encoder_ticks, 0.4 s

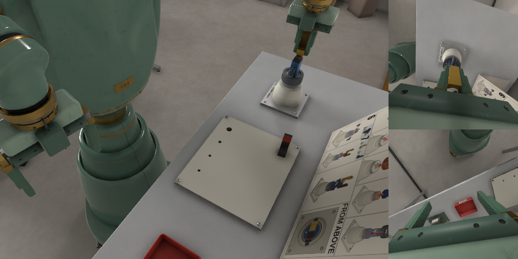R joints 111 64 -102 135 128 -105 103, 348 -250 226, 0 0 -100, 0 100 0, 110. L joints 82 79 -80 111 118 -105 -11, 411 415 169, 0 1 -100, 97 23 1, 20. Torso joints 337. Base. Camera 703 -303 635, -47 48 -74, 71 70 0
3310,2779,893,3583,3504,858,3218,110,2977,2942,1140,3312,3389,854,1921,20,337,0,0,2048

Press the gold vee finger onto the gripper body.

3310,2776,893,3581,3505,857,3218,110,2962,2938,1136,3306,3369,877,1909,0,337,0,0,2048
